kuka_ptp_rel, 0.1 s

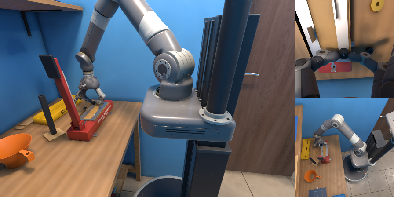R joints 38 40 12 106 -24 42 -21, 532 -253 79, 1 0 -100, 99 -13 1, 19, tips 0 -24 157, 30 116 164, 0 18 158, -30 116 164. Torso joints 811. Base. Camera 85 561 511, 11 -90 -43, -99 -12 -1

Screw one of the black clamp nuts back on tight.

PTP_REL {A1 -1.42, A2 -0.08, A3 -1.83, A4 -0.05, A5 2.01, A6 -0.10, A7 8.55}
GRIP(3.9)
SET_thumb({thumb_x 0.0, thumb_y -1.6, thumb_z 1.4})
SET_index({index_x 0.0, index_y -2.1, index_z 1.8})
SET_middle({middle_x 0.0, middle_y 1.6, middle_z 2.1})
SET_ring({ring_x 0.0, ring_y -2.0, ring_z 1.0})
